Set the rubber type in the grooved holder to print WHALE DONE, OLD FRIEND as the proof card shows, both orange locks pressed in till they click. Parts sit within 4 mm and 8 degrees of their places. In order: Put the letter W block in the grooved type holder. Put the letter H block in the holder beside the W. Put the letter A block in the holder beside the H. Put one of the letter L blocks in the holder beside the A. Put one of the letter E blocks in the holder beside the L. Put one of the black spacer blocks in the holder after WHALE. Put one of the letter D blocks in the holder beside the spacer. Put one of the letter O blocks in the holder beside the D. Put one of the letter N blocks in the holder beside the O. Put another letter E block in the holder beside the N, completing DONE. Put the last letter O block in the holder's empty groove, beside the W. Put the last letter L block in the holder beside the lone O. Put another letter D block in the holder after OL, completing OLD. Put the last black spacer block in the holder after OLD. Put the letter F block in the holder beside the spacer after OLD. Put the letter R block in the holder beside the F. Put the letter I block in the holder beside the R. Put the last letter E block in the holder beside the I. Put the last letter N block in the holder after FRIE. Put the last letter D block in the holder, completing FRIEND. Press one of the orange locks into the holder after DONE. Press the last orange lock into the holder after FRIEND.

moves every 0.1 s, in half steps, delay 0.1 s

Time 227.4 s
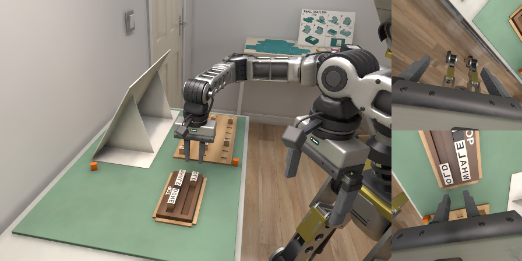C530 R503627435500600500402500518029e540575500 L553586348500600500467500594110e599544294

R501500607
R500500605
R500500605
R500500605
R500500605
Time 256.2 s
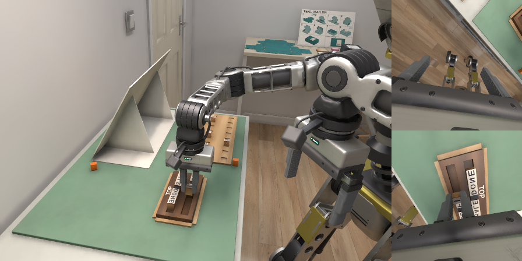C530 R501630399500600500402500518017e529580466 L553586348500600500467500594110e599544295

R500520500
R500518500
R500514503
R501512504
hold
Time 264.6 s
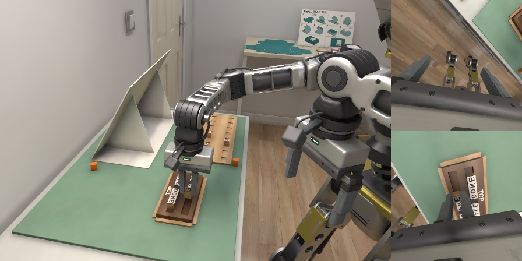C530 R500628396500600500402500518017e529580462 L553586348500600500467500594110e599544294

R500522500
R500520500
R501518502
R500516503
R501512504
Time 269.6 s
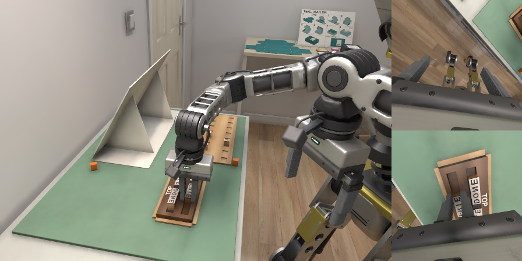C530 R500633397500600500402500518017e529582463 L553586348500600500467500594110e599544294

R499466498
R499464498
R500476500 L500500500
hold
hold
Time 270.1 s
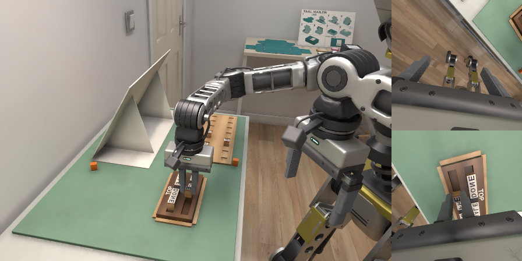C530 R500627397500600500402500518017e528579463 L553586348500600500467500594110e599544295

hold
R499508498
R499518498
R502524499
R500522500
R501520502
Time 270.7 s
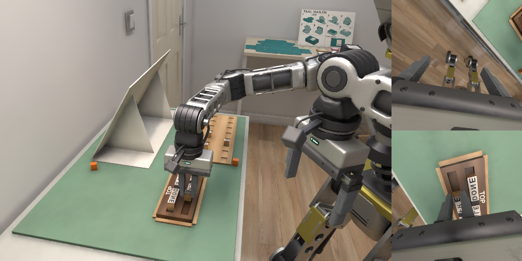C530 R500631396500600500402500518017e529581462 L553586348500600500467500594110e599544294

R501518502
R500518503
R500512503
R500510503
hold
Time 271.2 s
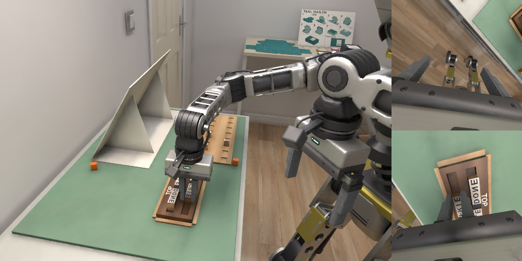C530 R500633397500600500402500518017e529582463 L553586348500600500467500594110e599544294

hold
R500506503
R500502503500500500512
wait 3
R500496500
R500480503
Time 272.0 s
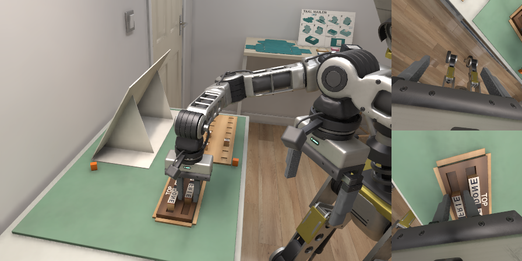C530 R500633397500600500402500518029e529582463 L553586348500600500467500594110e599544294

R500464513
R502466544
R504478579
R503490600
R504498607
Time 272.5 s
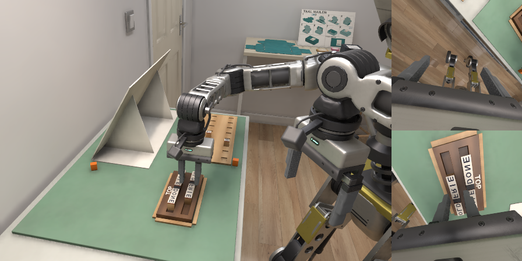C530 R501627412499600499402500518029e530579477 L553586348500600500467500594110e599544294

R504500607502500499500
R504500607
R506500606
R505500609
R505500609
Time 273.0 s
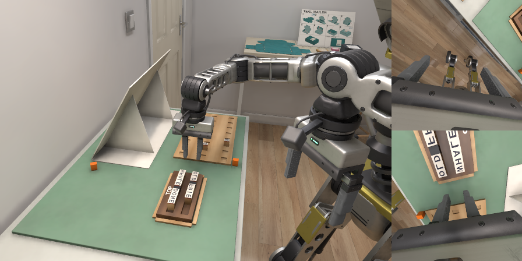C530 R502627440500600500402500518029e541577501 L553586348500600500467500594110e599544294

R504500607
R504500607
R504500607
R504500607
R504500607
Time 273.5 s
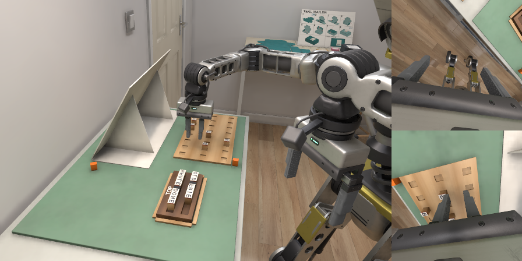C530 R503627469500600500402500518029e556572518 L553586348500600500467500594110e599544294

R504500607
R505500609
R505500609
R504500607
R504500607
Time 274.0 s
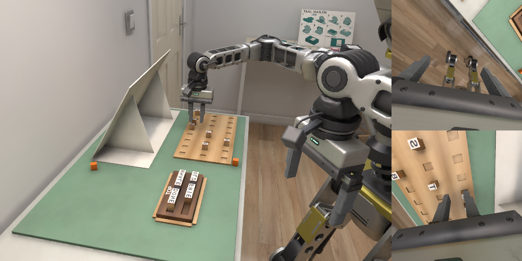C530 R505627498500600500402500518029e570566527 L553586348500600500467500594110e599544294

R504500607
R504504604
R505508599
R506514577
R503514552
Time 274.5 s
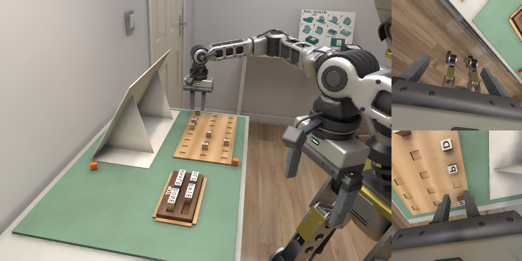C530 R506628524500600500402500518029e577562530 L553586348500600500467500594110e599544294

R500510526
hold
hold
hold
R500516500
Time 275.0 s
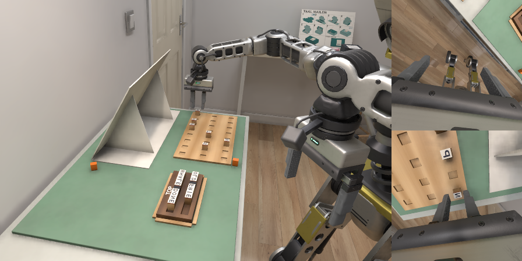C530 R506630527500600500402500518029e577562530 L553586348500600500467500594110e599544294

R498530501
R498528501
R497518500
R500510500
hold
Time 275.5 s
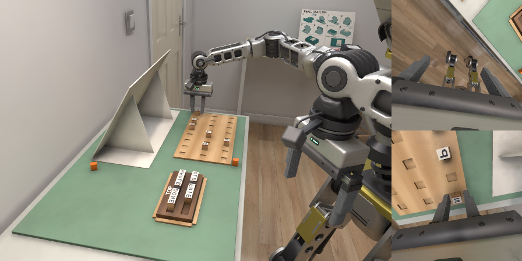C530 R506635527500600500402500518029e576563530 L553586348500600500467500594110e599544294

hold
R500498500500500500471
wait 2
R500500500
R500498500
R500482500
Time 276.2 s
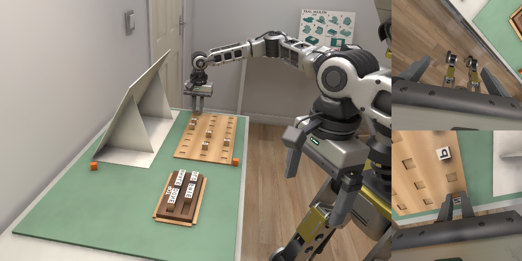C530 R506635527500600500402500518017e576563530 L553586348500600500467500594110e599544294

R499462496
R500444477
R498440453
R497460426
R496488403
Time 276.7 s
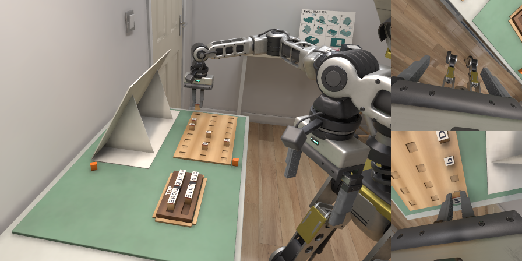C530 R505623521500600500402499518017e576562530 L553586348500600500467500594110e599544294

R494500394
R495502391
R495500391
R496500393
R494500394e446518471
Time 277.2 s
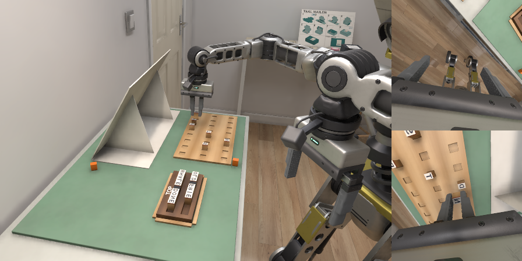C530 R504623492500600500402500518017e566568526 L553586348500600500467500594110e599544295

R494500394
R494500394
R497502394
R496500393
R495500391
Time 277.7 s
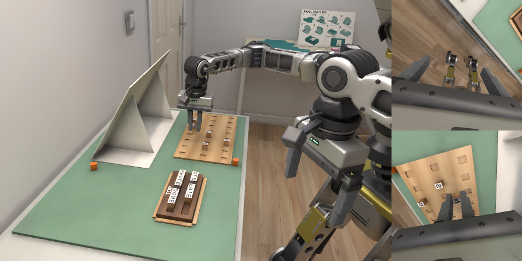C530 R503623464500600500402500518017e551573514 L553586348500600500467500594110e599544295

R493500393
R494500394
R496500396
R496500393
R496502393
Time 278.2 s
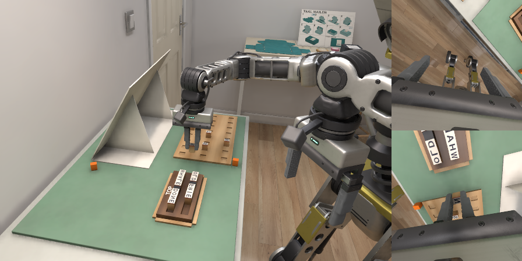C530 R501623435500600500402500518017e537578494 L553586348500600500467500594110e599544295

R494500394
R494500394
R497502394
R497506397
R495510404
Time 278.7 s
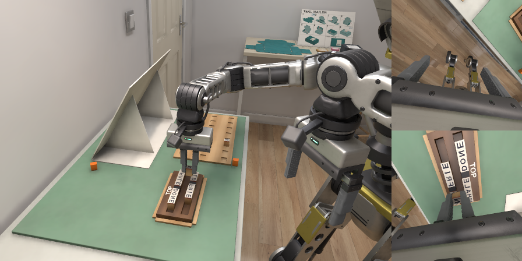C530 R500623407500600500402500518017e529579469 L553586348500600500467500594110e599544295

R497516426
R498518450
R498512476
hold
hold
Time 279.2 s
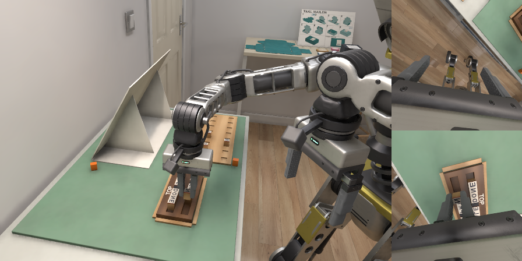C530 R499627392500600500402500518017e528580458 L553586348500600500467500594110e599544295

hold
hold
R500510500
R500518500
R500522500
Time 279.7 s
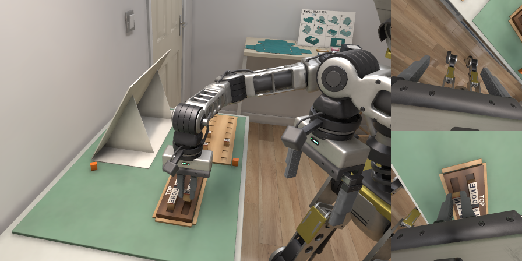C530 R499629393500600500402500518017e529580458 L553586348500600500467500594110e599544294

R500522500
R500520500
R501518502
R501514502
R500512503
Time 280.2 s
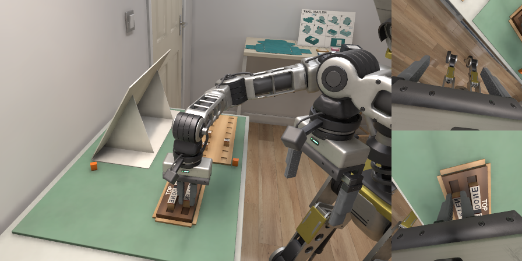C530 R499634393500600500402500518017e529583458 L553586348500600500467500594110e599544294

R500508503
hold
hold
R500500500500500500512
hold
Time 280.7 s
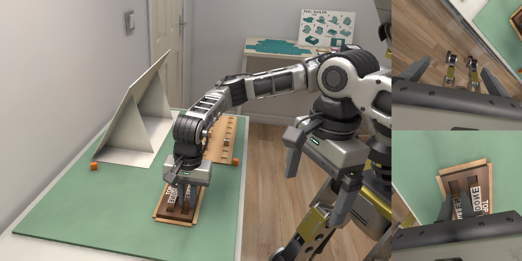C530 R499635393500600500402500518029e529583459 L553586348500600500467500594110e599544294

hold
R500500500
R500490500
R500472500
R501462520
R500464554
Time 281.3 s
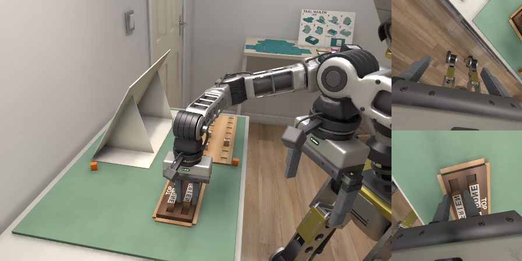C530 R500630394500600500402500518029e529581460 L553586348500600500467500594110e599544294

R499476585
R501488600
R502498604
R500500605
R500502605
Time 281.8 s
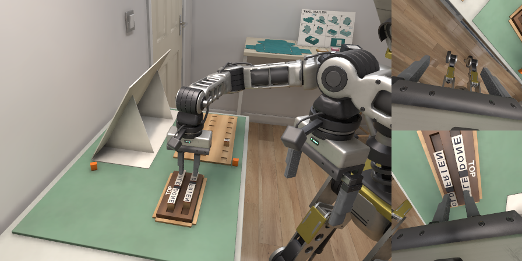C530 R500627420500600500402500518029e533580484 L553586348500600500467500594110e599544294

R502500604
R503500606
R501500607
R500500605
R500500605
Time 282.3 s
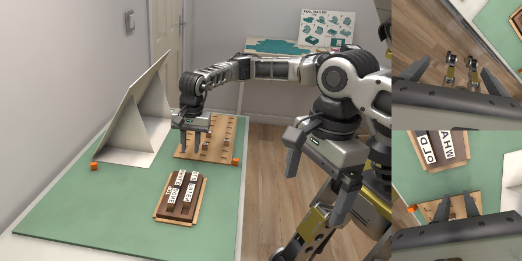C530 R500627448500600500402500518029e544577506 L553586348500600500467500594110e599544294

R502500604
R500500605
R500500605
R500500605
R502504604
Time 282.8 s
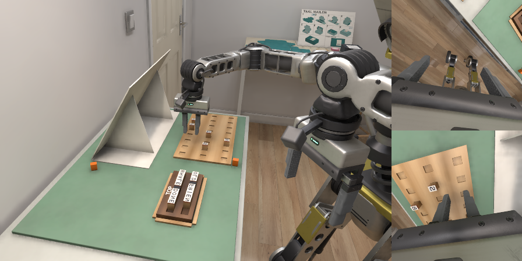C530 R500627476500600500402500518029e558572520 L553586348500600500467500594110e599544294

R502506601
R501510587
R499514562
R500514536
hold
